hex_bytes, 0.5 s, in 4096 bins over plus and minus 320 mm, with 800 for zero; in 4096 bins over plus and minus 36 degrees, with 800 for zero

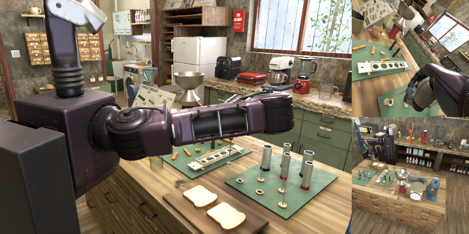R 217 400 888, 3 100 9, 33 -10 94, 0, tips 15 31 91, 16 44 92, 6 36 56, -9 34 50, -18 34 45. Base. Camera 1537, 0 33 94, 100 1 0

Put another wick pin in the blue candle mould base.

AB08296D880E807804FF2800800800800800800800800800800800800800800800800800800
